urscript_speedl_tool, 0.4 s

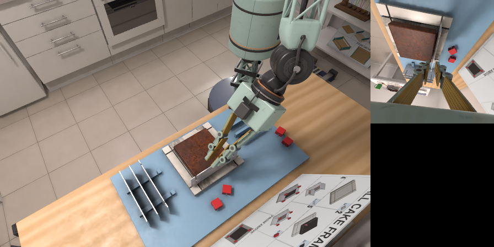R 60 672 359, -52 79 -32, 57 4 -82, 18. Base. Camera 793, -4 81 59, 100 5 0

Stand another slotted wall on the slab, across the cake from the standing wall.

speedl(in_tool([-0.053, -0.029, 0.036, 0.08, 0.19, -0.50]), a=5)
rq_move(229)
set_base([0.000, 0.000, 0.000])
